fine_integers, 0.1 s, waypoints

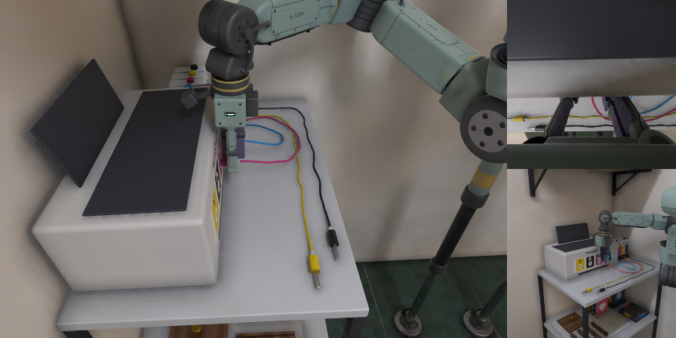R 685 -70 74, 6 0 -100, -2 -100 0, 33. Camera 634 463 479, 2 -77 -63, -100 2 -5
68512,-6969,7436,31360,-292,941,3252

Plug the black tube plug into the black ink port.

66188,-5826,9367,31359,-318,883,3252
